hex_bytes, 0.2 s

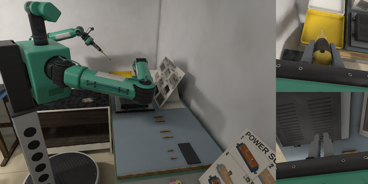R 28 562 1114, 0 100 0, 98 0 20, 8. L -348 384 1632, 70 70 13, 16 1 -99, 33. Base. Camera 684, 1 45 89, 100 -3 0

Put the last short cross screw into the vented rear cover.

AB4756808800800800FFF800800800800800800FFF800800800
